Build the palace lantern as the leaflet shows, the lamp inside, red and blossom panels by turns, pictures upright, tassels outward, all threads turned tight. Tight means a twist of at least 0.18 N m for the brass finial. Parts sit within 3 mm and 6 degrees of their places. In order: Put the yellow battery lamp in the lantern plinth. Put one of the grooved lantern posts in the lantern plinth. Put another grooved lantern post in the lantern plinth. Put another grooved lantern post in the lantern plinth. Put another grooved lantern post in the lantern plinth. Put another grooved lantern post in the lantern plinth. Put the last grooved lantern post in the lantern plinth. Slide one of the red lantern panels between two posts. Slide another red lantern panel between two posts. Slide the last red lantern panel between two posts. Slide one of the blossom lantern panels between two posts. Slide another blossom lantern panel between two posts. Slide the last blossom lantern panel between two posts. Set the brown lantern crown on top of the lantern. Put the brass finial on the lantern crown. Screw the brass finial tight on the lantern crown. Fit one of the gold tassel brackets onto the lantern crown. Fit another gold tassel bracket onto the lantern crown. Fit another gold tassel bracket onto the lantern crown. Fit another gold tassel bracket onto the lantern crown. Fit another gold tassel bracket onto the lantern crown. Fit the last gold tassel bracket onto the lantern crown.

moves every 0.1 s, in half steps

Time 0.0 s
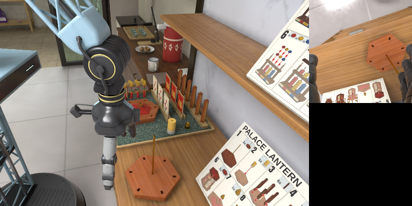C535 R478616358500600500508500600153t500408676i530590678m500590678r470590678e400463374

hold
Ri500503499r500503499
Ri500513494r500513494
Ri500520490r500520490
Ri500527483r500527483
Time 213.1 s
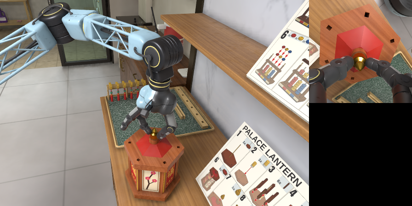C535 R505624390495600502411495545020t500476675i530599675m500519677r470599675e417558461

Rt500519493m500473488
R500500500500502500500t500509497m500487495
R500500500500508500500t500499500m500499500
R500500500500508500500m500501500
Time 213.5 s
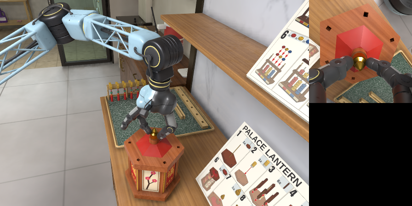C535 R505623390495600502412495548023t500474676i530599675m500520677r470599675e417559461

hold
Rt500500499
Rt500499500m500501500
R498500500500492500500t500495500i500503498m500506500r500503498
R498500500500480500500t500493500i500514491m500508500r500514491
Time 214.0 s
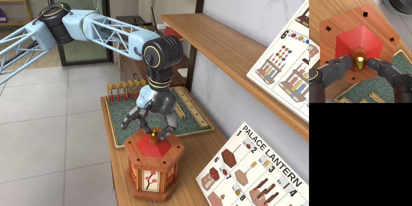C535 R505624390495600502412495547027t500472675i530600675m500522677r470600675e417558461

R500500500500456500500i500515490r500515490e497490496
R500500500500432500500t500498500i500516489r500516489
R500500500500416500500t500501501i500513490m500501501r500513490e491476496
R500498500500412500500i500509493r500509492
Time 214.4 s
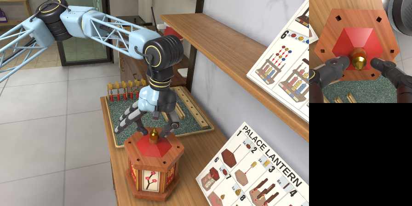C535 R505624390495600500400495504038t500468676i530619662m500529678r470619662e416554460

R500498498500412500500t500501500i500506495r500506495e487470494
R500500500500412500500
R498498500500412500500e484466493
R500498500500412500500
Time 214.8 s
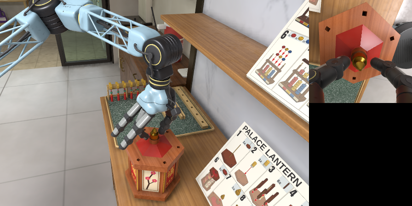C535 R505624390495600497418494443037t500469676i530624657m500529678r470625657e413547458

R500500500500412500500e482462489
R500500500500412500500e482462489
R498500502500410500500
R500498500500410500500e481458483
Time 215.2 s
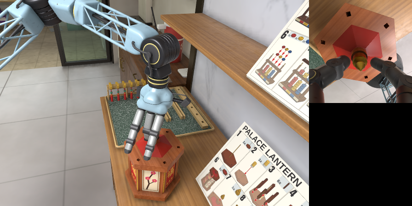C535 R505624390498600495469494405037t500469676i530624657m500529678r470625657e409539455

R498498500500410500500
R498500500500410500500e481454475
R500498500502408500500
R500498500502408500500e484452466
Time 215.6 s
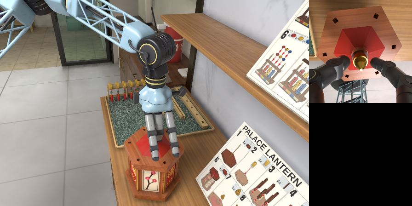C535 R505624390501600495535495406037t500469676i530624657m500529678r470625657e406529449

R500498500500408500500
R498500500500408498500
R500498500500408500500e488452455
R500498498500408500500
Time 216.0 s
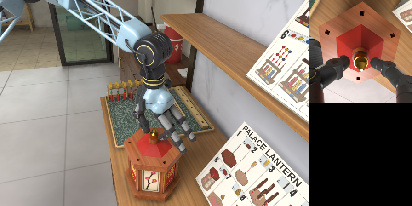C535 R505623390504600497586495449037t500469676i530624657m500529678r470625657e403518441

R500500502500408500500e493460452
R500500500502408500500
R500498500502408500500e497466448
R500498500500408500500
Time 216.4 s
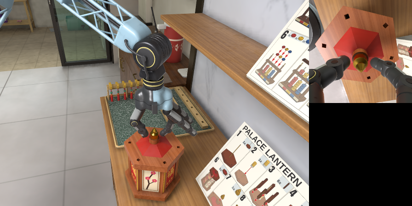C535 R505624390505600501599495514037t500469676i530624657m500529678r470625657e402510430

R498498500500408500500
R500498500502408500500e503476451
R502500498502408500500
R500500500500406500500
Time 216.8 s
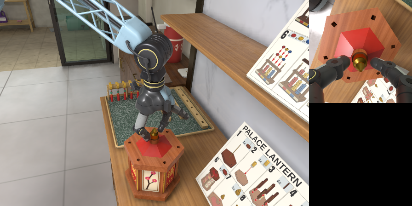C535 R505624390503600504568495573037t500469676i530624657m500529678r470625657e403505419

R500498500500406500500e506484456
R500498500500404500500
R500502502502404500500
R500500500502404500500e508494464
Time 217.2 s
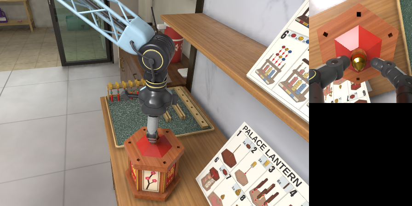C535 R505624390500600505505495600037t500469676i530624657m500529678r470625657e404502410

R500498498500404500500
R500500502500404500500
R500500500500404502500
R500500498500404502500e507496474
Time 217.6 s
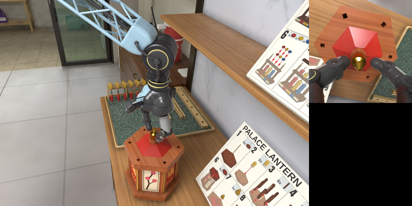C535 R505624390497600504439495579037t500469676i530624657m500529678r470625657e406501403

R500500500502412500500
R500500502502446500500
R500498500
hold
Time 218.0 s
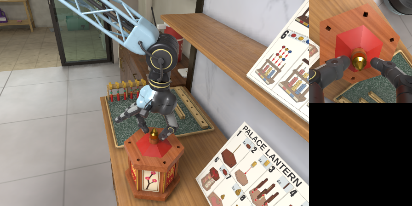C535 R505624390495600503412494547037t500469676i530624657m500529678r470625657e407500399

hold
hold
Rm500499500
Rt500504500m500496500
Rt500507500m500495500
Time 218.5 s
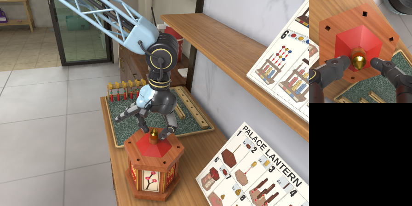C535 R505623390495600503412494548035t500469676i530624657m500528678r470625657e406500400

Rt500505500m500495500
Rt500505500m500495500
Rt500501500m500499500
Rt500508498i500497502m500489496r500497503
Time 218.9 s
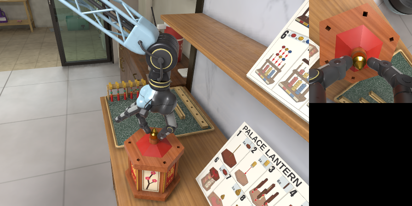C535 R505623390495600503412494548026t500473676i530624657m500522678r470625657e406500400

Rt500517494i500494505m500476490r500493506
Rt500525489i500492506m500466482r500493506
Rt500523490i500492506m500470485r500492506
Rt500524490i500492506m500469485r500492506
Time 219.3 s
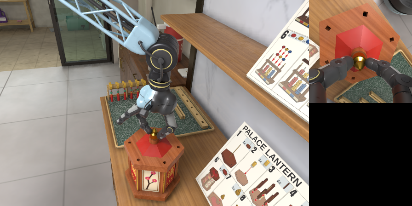C535 R505624390495600503412494548020t500476675i530616664m500518676r470617663e406500400

R498500500500524500500t500523491i500492505r500492506
R498500500500564500500i500492505r500492505
R498500500498590500500i500492505m500470486r500492505e494504532
R498500500498598500500i500492505r500493504
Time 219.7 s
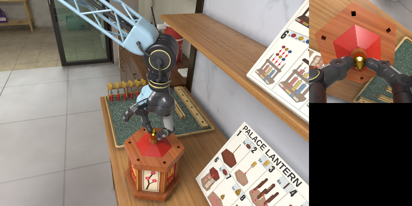C535 R505624390496600504436495577020t500476675i530607670m500518676r470607670e406501403

R498500500500598500500i500492505r500493504
R498500498500598500500i500491504r500494503e490506536
R496500501500596500500r500495502
R496500501498596500500t500522491i500496502m500470486r500496502
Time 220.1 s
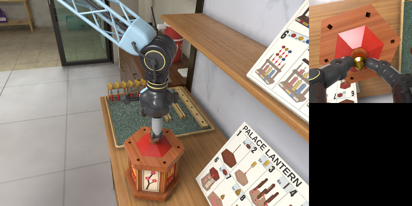C535 R505624390500600505500495600020t500476675i530596675m500518677r470599674e404502410

R496500501500596500500t500522491r500496502e491510542
R496500501500596500500t500521492m500471487
R496500503498596500500
R496500501498598502500t500520492m500472487e495520552
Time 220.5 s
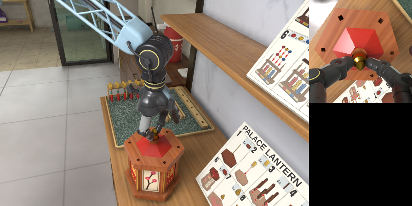C535 R505624390504600504564495577020t500476675i530595676m500519677r470596676e403504418

R496500503500598502500r500499500
R496500503500596500500t500519493m500473488e496528556
R496500503500596500500
R496500503498596500500
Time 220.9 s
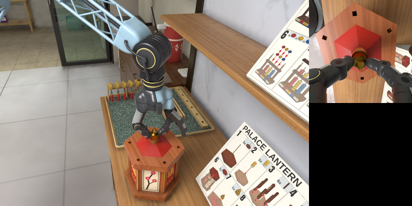C535 R505624390506600501598494518020t500477675i530595676m500519677r470594676e402510429

R496500503498596502500t500518493m500473488e503540558
R496500503500596502500
R498500502500594500500e508546557
R498500502500592500500
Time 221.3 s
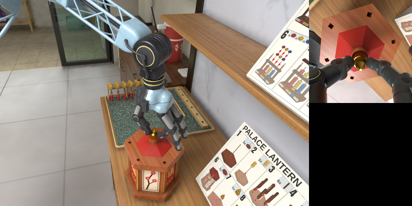C535 R505624390505600498587495451020t500477675i530595676m500520677r470595676e403518440

R499500504498592500500
R498500502500592500500e512552545
R498500502500592500500
R498500502500592502500
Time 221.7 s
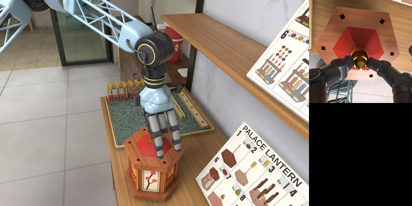C535 R505624390502600495538494408020t500477675i530595676m500520677r470595676e405528450

R500500502500592502500e520552531
R500502502500592500500m500474489
R500500500500592500500e519550525
R500500500500592500500
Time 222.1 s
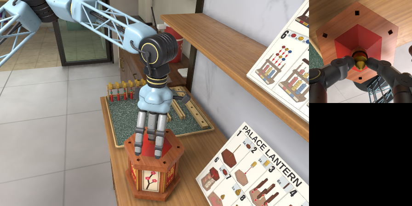C535 R505624390499600495473494404020t500477675i530595676m500520677r470595676e409539456

R500500500500590500500e519546517
R498500500500590500500
R500502500500590500500e520540511
R500500500500592500500
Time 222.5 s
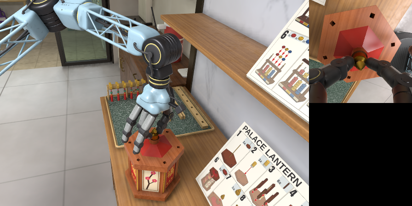C535 R505624390496600496419494441020t500477675i530595676m500520677r470595676e413548459

R498500498500592500500e518538507
R498500498502592500500
R498500498500590500500e515534505
R498500498500590500500
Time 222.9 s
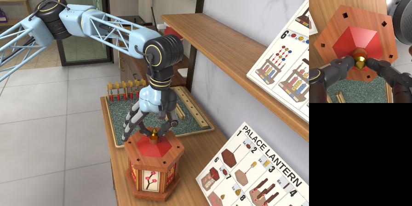C535 R505624390495600500400495504020t500476676i530595676m500519677r470595676e416555460

R500502498500588500500e513532506
R498500498500558500500t500517493
R498500498500522500500
hold
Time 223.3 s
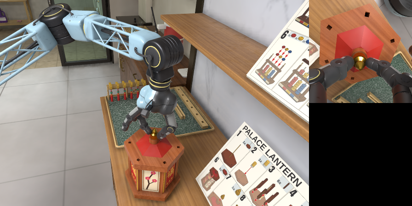C535 R505624390495600502411495545020t500476676i530595676m500519677r470595676e417559461

R498500498500500500500t500518493
hold
hold
R498500498500504500500t500515495m500480492
R498500498500508500500t500506498m500492497
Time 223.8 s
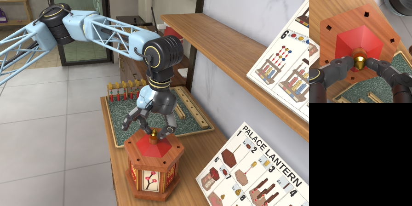C535 R505624390495600502411495546020t500476676i530595676m500519677r470595676e417559461

Rt500499500m500500501
Rm500501500
hold
R500502500500498500500t500500499m500501499
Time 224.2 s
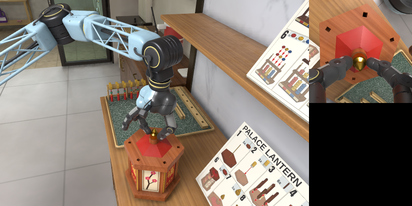C535 R505624390495600502413495549024t500474676i530595676m500521678r470595676e417559461

R500500500500488500500t500498500m500502500
R500500500500472500500t500494500i500508496m500507500r500509496
R500500500500446500500t500493500i500517491m500507500r500519490e495486497
R500500500500424500500t500496500i500519489m500505500r500522486
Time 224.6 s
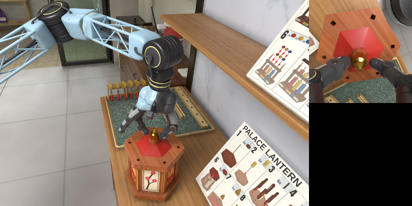C535 R505624390495600501403495522036t500468676i530607670m500527677r470608670e417557461

R500500500500414500500t500499500i500516489m500503501r500518487e489474496
R500498500500412500500t500501500i500512491r500512491
R500500500500412500500i500509492r500507494e487470494
R500498500500412500500i500506495
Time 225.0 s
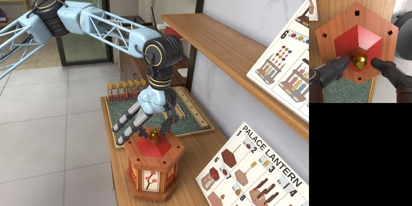C535 R505624390495600498409494459038t500468676i530622660m500529678r470623659e414551459

R498498500500412500500r500502498e483468495
R498498502500412500500i500502498
R500500502500412500500e482464491
R500500500500410500500
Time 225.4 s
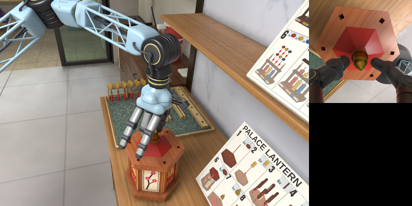C535 R505624390497600495452494412038t500469676i530624657m500529678r470624657e411543457

R500500500500408500500e481458485
R498498500500408500500
R498498500502408500500e480454477
R498498500502408500500
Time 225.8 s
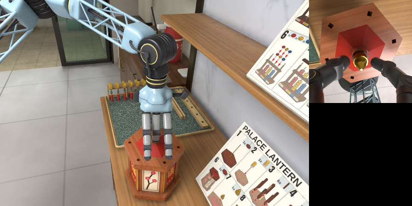C535 R505624390500600495518495402038t500469676i530624657m500529678r470624657e407534453

R500500500500408498500
R500498500500408498500e484450466
R498498500500410500500
R500500500500410500500
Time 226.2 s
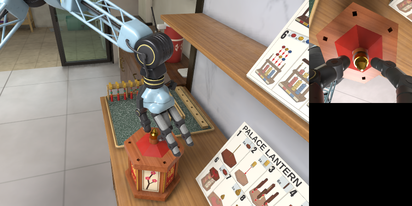C535 R505624390504600496575495434038t500469676i530625657m500529678r470624657e404523445

R500500500500408500500e490456455
R500498500500408500500
R500498500500408500500e495460450
R500498498502408500500
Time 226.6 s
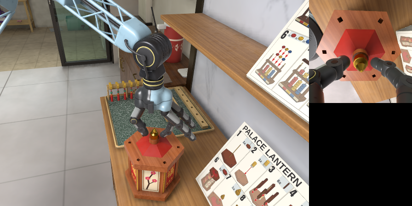C535 R505624390505600499600495496038t500469676i530625657m500529678r470624657e402514435

R498498498502408500500e498466447
R500500500500408500500
R500500500500408500500
R500498500500408500500e503476449
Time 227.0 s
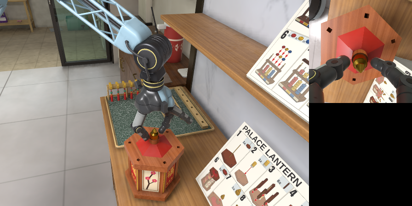C535 R505624390504600503581495559038t500469676i530625657m500529678r470624657e402507424

R500498498502406500500
R500500502502404500500e506484456
R500500500500404500500
R500500500500404500500
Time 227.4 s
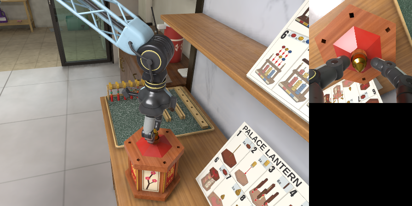C535 R505624390501600504523495597038t500469676i530625657m500529678r470624657e403503414

R500498500500404500500
R500498498502404502500e510494466
R500500500502404502500
R500500502500404500500
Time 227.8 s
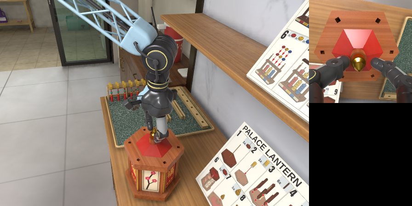C535 R505624390497600504454495589038t500469676i530625657m500529678r470624657e405502406

R500500500500404500500
R500500500502406500500e506496475
R502500500502432500500
R500498500500470500500
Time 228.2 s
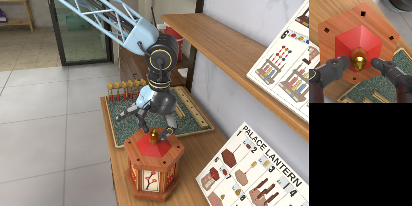C535 R505624390495600503414495550038t500469676i530625657m500529678r470624657e406501401

hold
hold
Rm500499500
Rt500504500m500495500
Rt500507500m500494500
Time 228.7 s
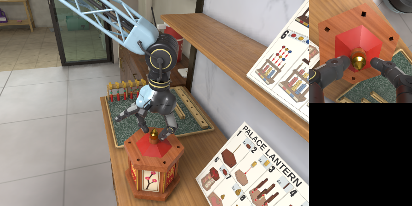C535 R505624390495600502414495550036t500469676i530625657m500528678r470624657e406501401

Rm500494500
Rt500501500m500494500
R500500500t500501499m500497499
Rt500509497i500496504m500487495r500496503
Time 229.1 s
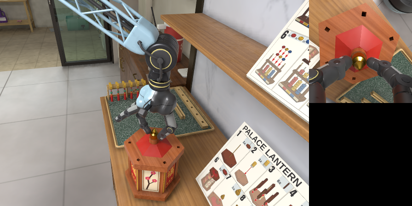C535 R505624390495600502414495550025t500473676i530625657m500521678r470624657e406501401

Rt500518494i500493506m500475489r500493506
Rt500527489i500493506m500464481r500492506
R500500500500528500500i500492506m500465481r500492506
R498500500500568500500t500526489i500492506r500492506
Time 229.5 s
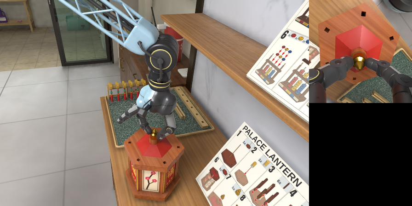C535 R505624390495600503417495556020t500475675i530617663m500518677r470616664e406501401

R498500500500592500500t500525490i500492506m500466483r500492505
R498500500500598500500t500524490i500492505m500467483r500492505e492506534
R498500500500600500500t500523491i500492505m500468484r500492505
R498500500498598500500i500492505m500469485r500492505
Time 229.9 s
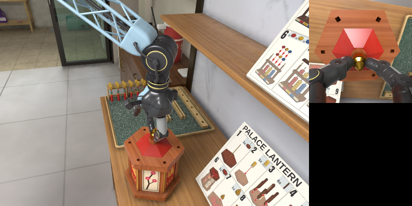C535 R505624390499600505472495596020t500476675i530607670m500518677r470606670e405502407

R496500501498596500500t500522491i500492505r500492504
R496500501500596500500i500494503r500491504e491510540
R496500501500596500500i500497501m500470485
R496500501500594500500i500498500r500496502
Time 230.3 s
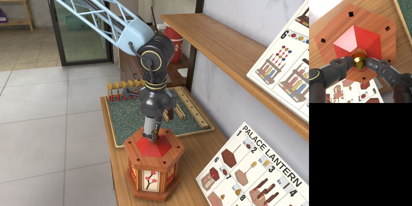C535 R505624390502600505541495591020t500476675i530599675m500518677r470596675e403504415

R496500501500594500500t500521492i500497501m500470486e495516548
R496500501500594502500i500496502
R496500503498596502500
R496500503498596500500e496528556
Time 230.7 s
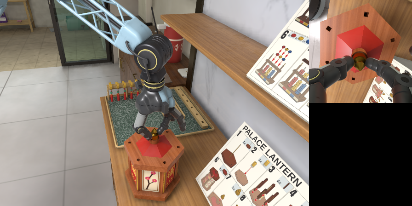C535 R505624390505600503589495545020t500476675i530595676m500519677r470594676e403508425

R496500503498594500500
R496500503500594500500t500520492m500471486e501538559
R496500503500594500500
R496500503500594502500
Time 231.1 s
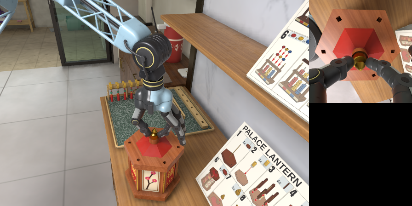C535 R505624390506600499597494478020t500476675i530594677m500519677r470594676e402515436

R496500503500592502500t500519493m500472487e510546553
R498500502500592502500t500518493
R498500502498592500500
R498500502498590500500e512552545
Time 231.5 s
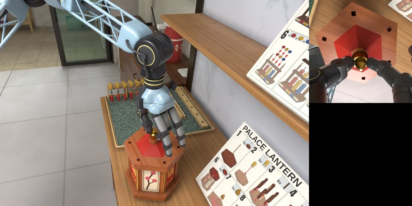C535 R505624390503600496562495422020t500477675i530594677m500520677r470594676e404524446

R498500502500590500500
R498500502500590500500e518552533
R498500500500592502500
R500500500500592502500e521552525
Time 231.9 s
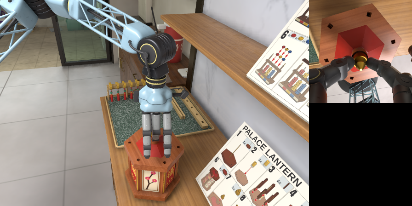C535 R505624390500600494501494400020t500477675i530594677m500520677r470594676e407535454

R500500500500590500500
R498500500500590500500e518546519
R498500500500590500500
R500500500500590500500e519542513
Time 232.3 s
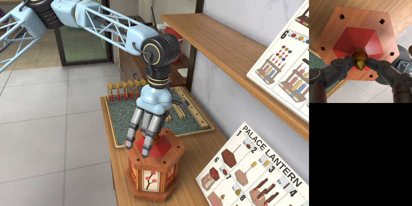C535 R505624390497600495439494421020t500477675i530594677m500520677r470594676e411544458

R498500500500590500500
R498500500500592500500e518538509
R498500498500592500500
R498500498500590500500e516536507
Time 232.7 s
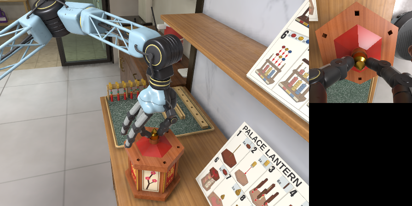C535 R505624390495600498403494475020t500477675i530594677m500519677r470594676e415552460

R498500498500590500500
R498500500500592500500e513532506
R498500498500582500500
R498500498502550500500
